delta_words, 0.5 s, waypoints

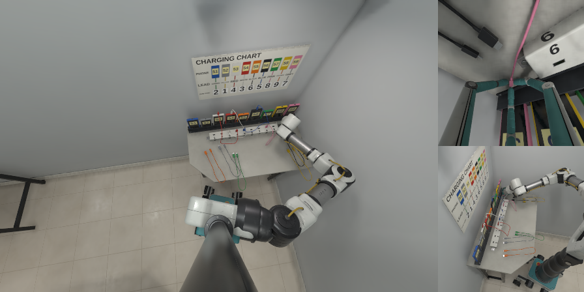R 482 1066 599, 25 85 47, -57 -26 78, 15, tips 0 -14 199, 12 7 199, -12 7 199. Base. Camera 1081, 0 93 36, 100 1 0

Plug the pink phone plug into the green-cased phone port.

R down 1 tipaway 0 close 6t500502500i499499500m505497500 B500500500
